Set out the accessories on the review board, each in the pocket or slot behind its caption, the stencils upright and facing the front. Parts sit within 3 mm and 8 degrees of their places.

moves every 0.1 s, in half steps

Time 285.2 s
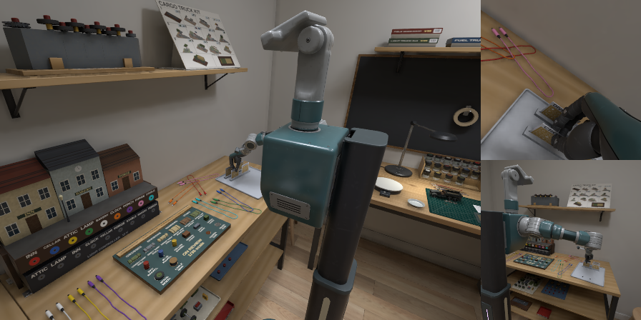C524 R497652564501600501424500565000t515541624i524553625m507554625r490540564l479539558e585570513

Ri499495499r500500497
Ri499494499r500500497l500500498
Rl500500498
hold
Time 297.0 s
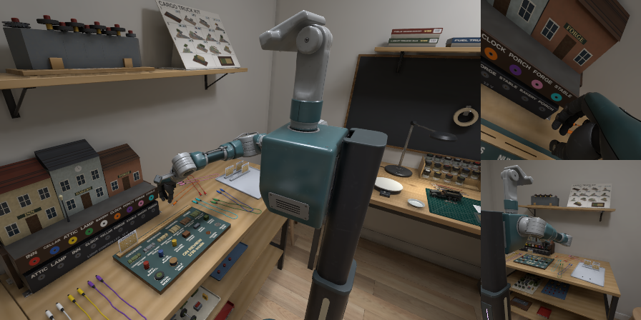C524 R429637462497600505422494562013t515533625i524561626m506561626r490540566l479539559e517587497

R556502599
R554502600499500498500
R554500600
R555500601
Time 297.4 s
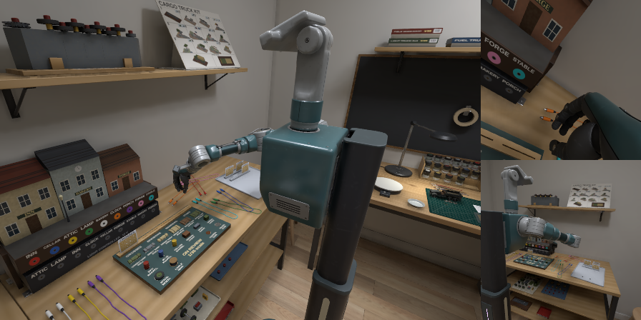C524 R440637483498600504422495562013t515533625i524561626m506561626r490540566l479539559e534585507

R556500601497502499500e588476536
R556502599e581472530
R554500600e579472524
R556500599e577476518
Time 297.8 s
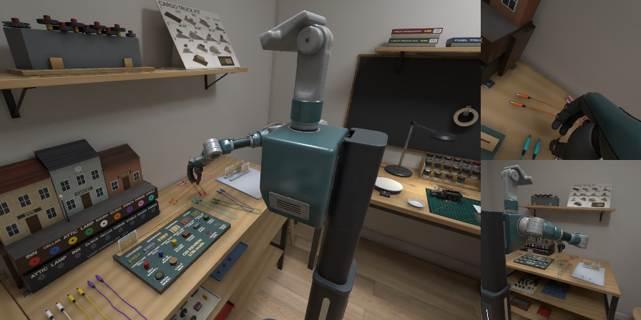C524 R451638503498600503422497563013t515533625i524561626m506561626r490540566l479539559e551580513

R556500599e573476513
R556500599499502498500
R555500601
R554500600
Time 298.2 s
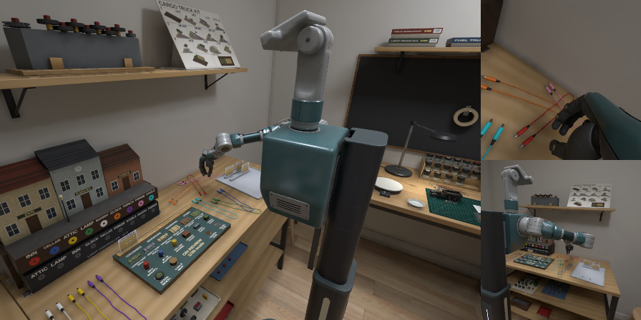C524 R462638524499600503423498563013t515533625i524561626m506561626r490540566l479539559e565575515

R556500599500500500500
R556500599498500501500
R556500601
R556500599499502498500
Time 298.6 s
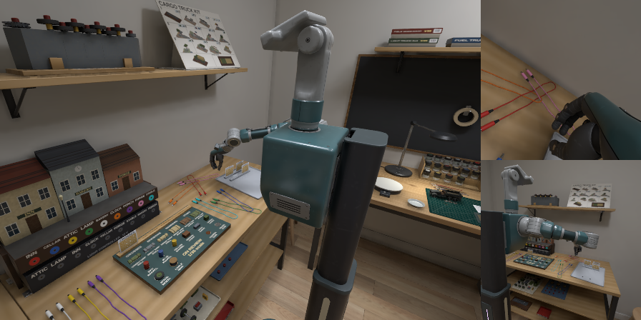C524 R474639545499600502422499563013t515533625i524561626m506561626r490540566l479539559e575572515

R555500597499502498500e517486500
R551500592e511488500
R546500583e506496500
R540504568e502504499
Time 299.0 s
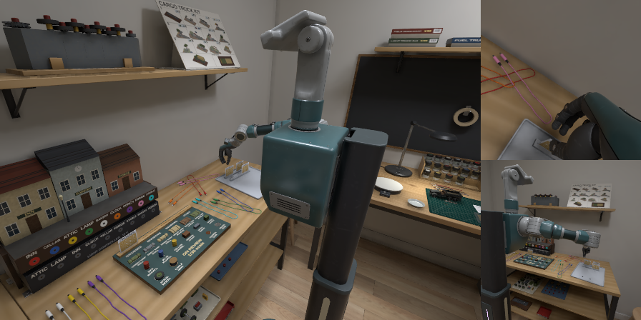C524 R484639564500600501423500564013t515533625i524561626m506561626r490540566l479539559e578570515

R529514549e496506500
R517524528
R505526509
R502520499
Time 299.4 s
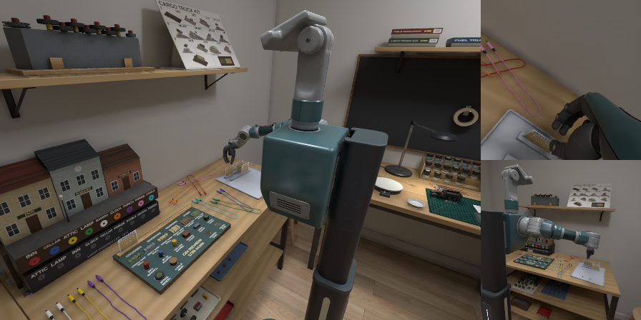C524 R489643571501600501423500564013t515533625i524561626m506561626r490540566l479539559e577571515

R500508496
hold
hold
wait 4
R500498494
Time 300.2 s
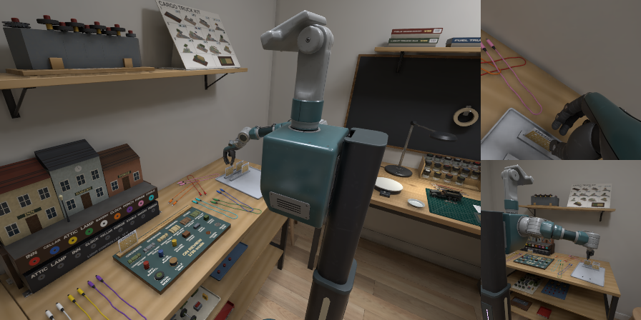C524 R489645571500600501423500564013t515533625i524561626m506561626r490540566l479539559e577572515

hold
R500498494
hold
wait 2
R501506497500502500500
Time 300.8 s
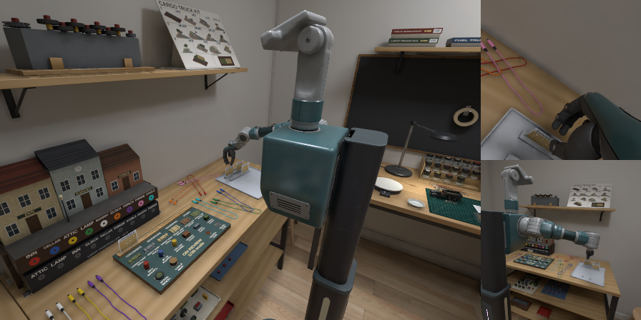C524 R488645571500600501423500564013t515533625i524561626m506561626r490540566l479539559e577572515

R501516497498502501500
R501526497
R501528497
R501524497
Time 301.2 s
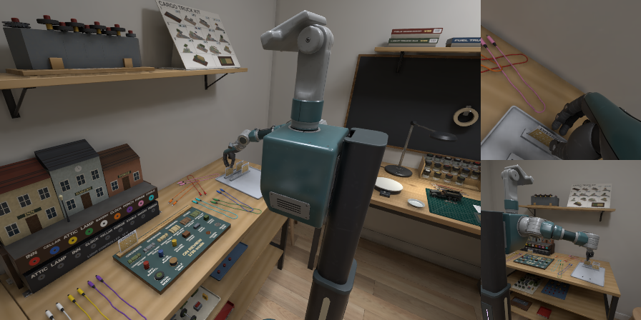C524 R488649571500600500423500564013t515533625i524561626m506561626r490540566l479539559e575573514

R501516497
R501508497
hold
hold
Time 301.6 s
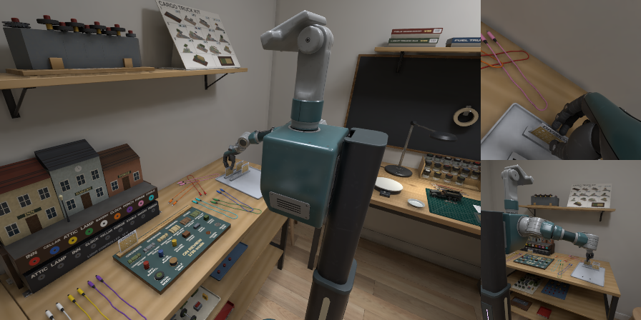C524 R489652571500600500423500564013t515533625i524561626m506561626r490540566l479539559e575575514

Rt500504500i500496500m500496500
Rt500506500i500494500m500494500
Rt500506500i500494500m500493500
Rt500506499i500493499m500493499
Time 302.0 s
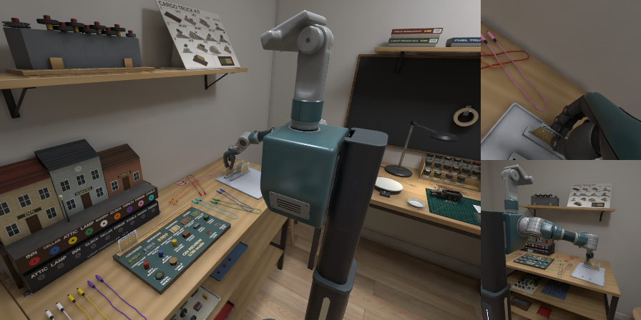C524 R489652571500600500423500564002t515538625i524556626m507554626r490540566l479539559e575575514

Rt500506499i500494499
Ri499497499m500497498
Rt501507498i499498499m499497498r500500497l500500498
hold
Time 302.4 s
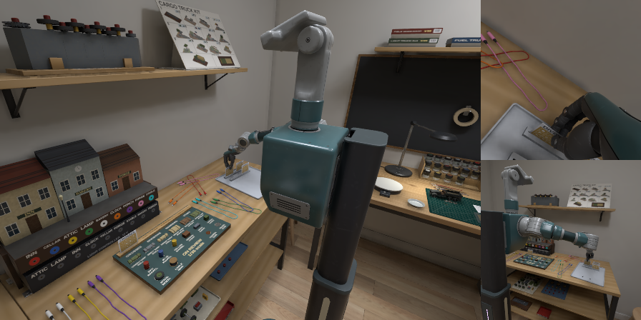C524 R489652571500600500423500564000t515540625i524553625m506553625r490540565l479539559e575575514

Rt501508497i499496499m499495498r500500497l501500497
Rt501507498r500500497l501501497
R500494496r500500497
R500486496
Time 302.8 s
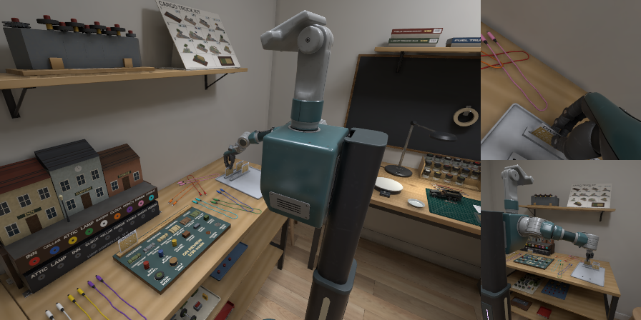C524 R488652571500600500423500564000t515540625i524552626m506552625r490540561l479540555e575574514

R500478496m500496499r500501498l500500498
R501470497
R501470497
R501476497m500496498r500501498l500501499
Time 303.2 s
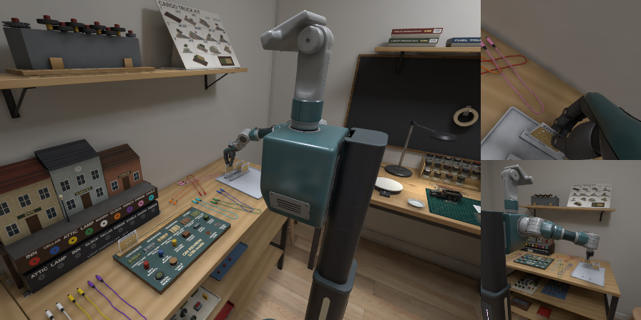C524 R489646571500600500423500564000t515540625i524552626m506552626r490541560l479540554e576573514

R500486496
R500492496
hold
hold
hold
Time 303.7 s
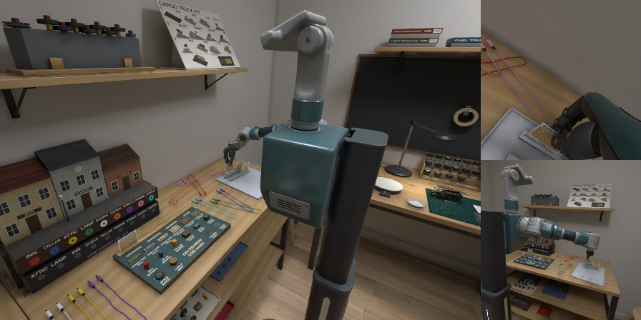C524 R489645571500600500423500564000t515540625i524552626m507552626r490541558l478541553e576572514

R499490496
R497480491
R487474471
R475478445
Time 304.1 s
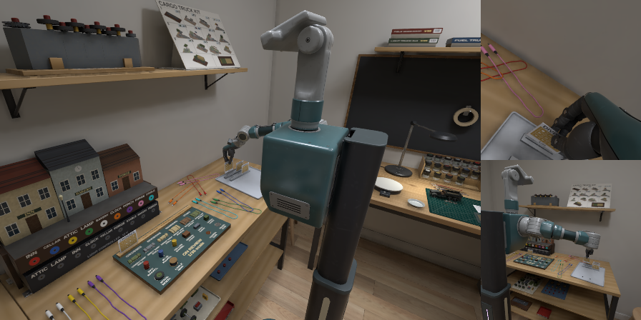C524 R487642568500600500423500564000t515540625i524552626m507552626r490541558l478541553e577571514

R462486420502498499500
R452492405502496499500e490500502
R447496396e482500502
R446494394500496500500
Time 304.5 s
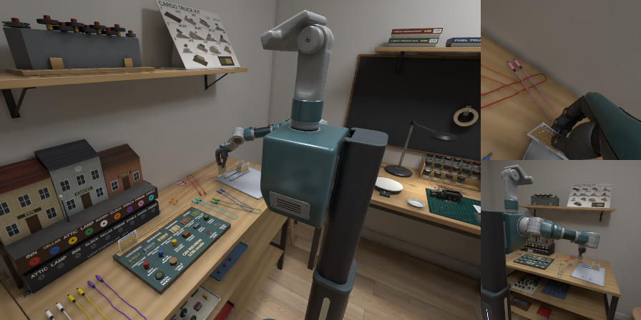C524 R477640550500600501422499563000t515540625i524552626m507552626r490541558l478541553e576571515

R446496394500496500500
R449496395502496499500
R449496395502496499500
R449494395
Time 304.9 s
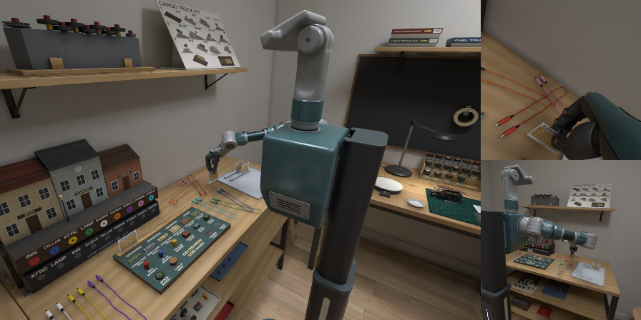C524 R466639529500600502421499561000t515540625i524552626m507552626r490541558l478541553e570574515

R446494394501496502500e446514499
R446494394501496502500
R447494396502496499500
R449496395502496499500
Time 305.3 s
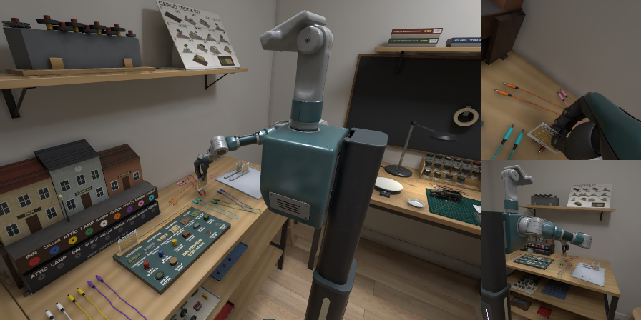C524 R455638509500600503419498559000t515540625i524552626m507552626r490541558l478541553e558578514

R449496395
R449496395502496499500e422520480
R447496396502496499500e416516475
R447494396503496501500e417516471
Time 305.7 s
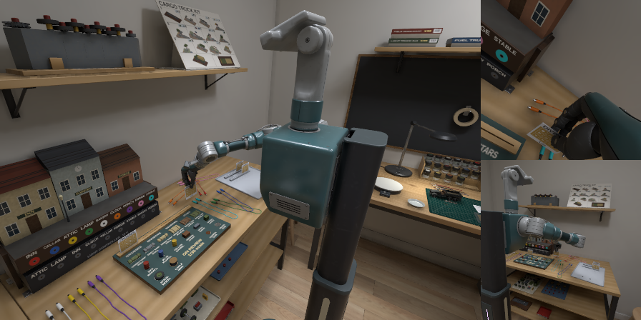C524 R444638488500600504418497557000t515540625i524552626m507552626r490541558l478541553e542582510

R447494396e417518465
R449494395501496502500e416516458
R448496393502496499500
R449496395502496499500
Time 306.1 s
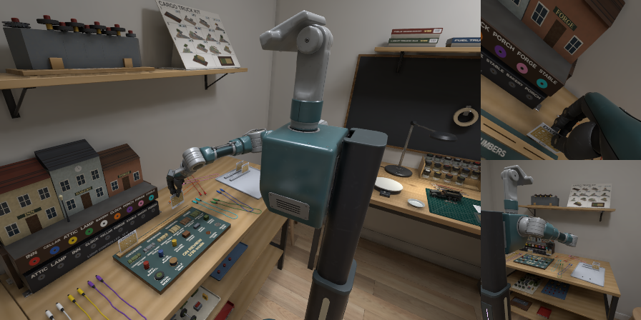C524 R433637468499600505417497555000t515540625i524552626m507552626r490541558l478541553e525585502

R447496396502496499500
R447496396501496502500t500508497i499497499r500501500e421506437
R449496397501496502500
R451494403503496501500
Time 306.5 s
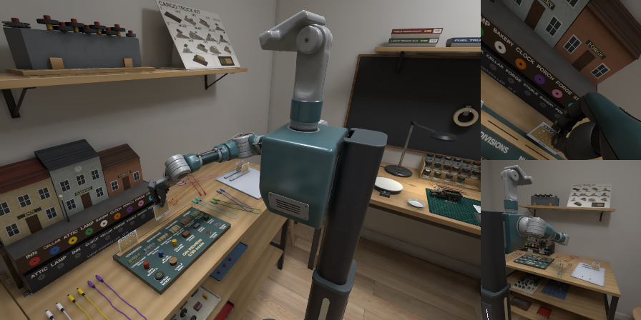C524 R422636447499600506415496553000t515540624i524553626m507552626r490542558l478541553e509587490

R457498413
R463502424
R476514447e469504456
R486524467501498502500
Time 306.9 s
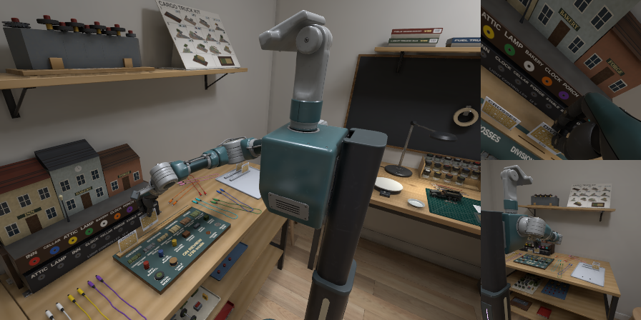C524 R416638434499600506415496552000t515540624i523553626m507552626r490542558l478541553e499588478

R493524488
R499518496
R501510497500500500500
hold
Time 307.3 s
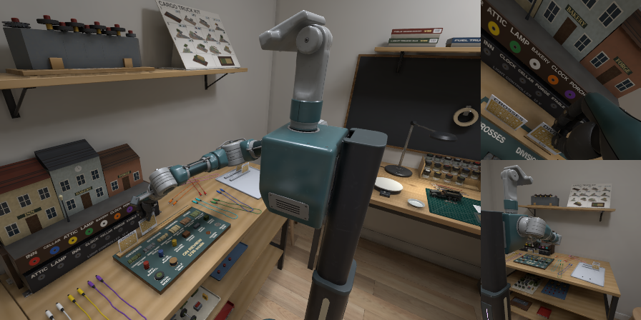C524 R415641433498600507414495552000t515540624i523553626m507552626r490542558l478541553e498590476

hold
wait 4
R502500499
R503500501
hold
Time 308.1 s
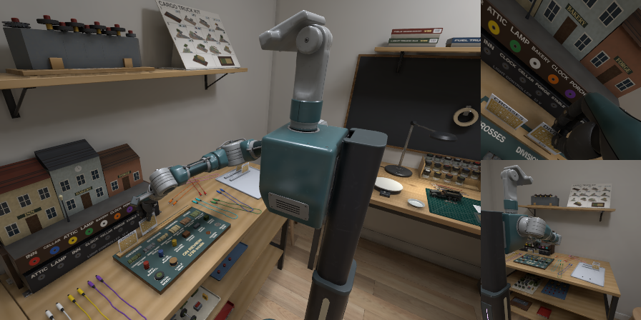C524 R415641434499600507414495552000t515540624i523553626m507552626r490542558l478541553e499590476

hold
hold
R501504497501498502500
R501510497501498504500
R503512497501498504500
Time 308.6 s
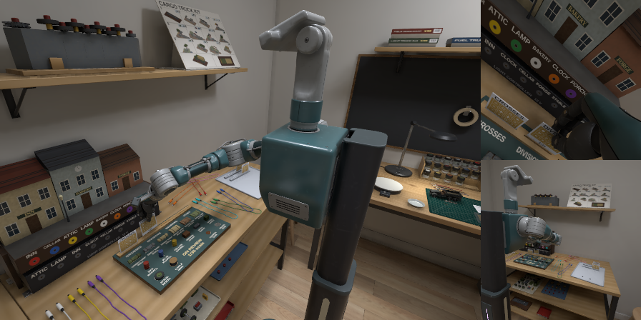C524 R415642433497600507414494551000t515540624i523553626m507552626r490542558l478541553e499591476

R501510497501498504500
R501508497
R501508497
R501506497
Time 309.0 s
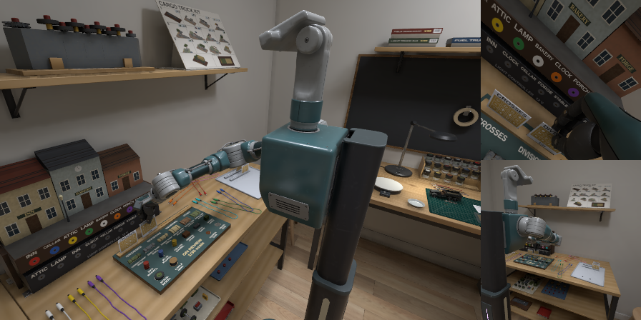C524 R415644433496600507414493550000t515540624i523553626m507552626r490542558l478541553e500592476

R500506496
R499504496
R500506496
R500508496
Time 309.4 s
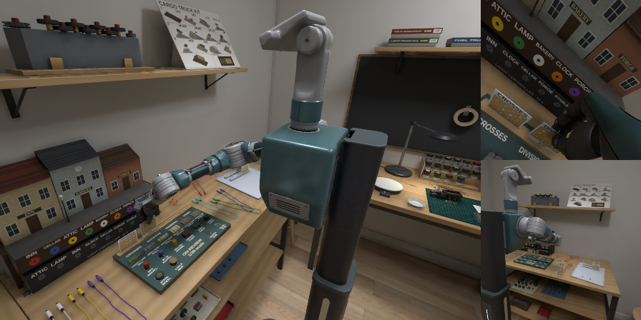C524 R415645433496600508414492550000t514540624i523553626m507552626r490542558l478541553e500592476

R500508496
R500508496
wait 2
Rt502506499
hold
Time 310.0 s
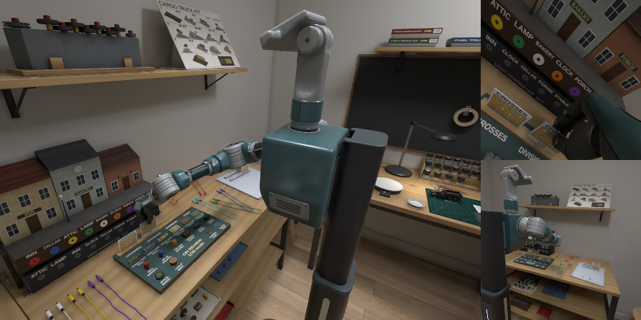C524 R415645434496600508414492550000t513540624i523553626m507552626r490542558l478541553e500592476

hold
R502496493
R502486493502498499500
R500480494506500500500
